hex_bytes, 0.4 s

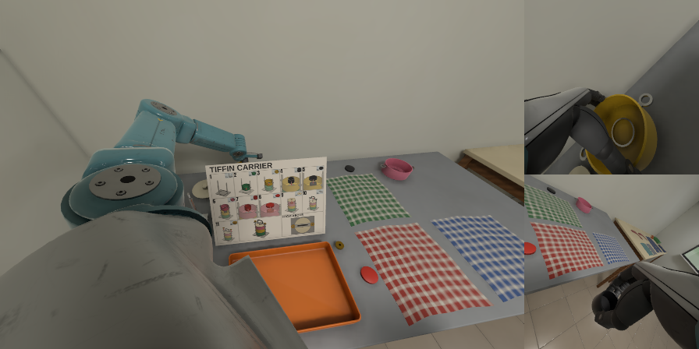R 442 430 -68, 0 100 0, 82 0 57, 37, tips 16 19 124, 21 71 125, 4 70 125. L -87 559 646, 0 100 -8, 9 -8 -99, 96, tips 16 24 117, 21 -112 120, 4 -110 124. Base. Head 55 42. Camera 632, 0 67 74, 100 0 0

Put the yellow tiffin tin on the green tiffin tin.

800800800800800800C668008008008008008008008008007FB80F7318008008000007F180C7F4800800800800800800800800800800800
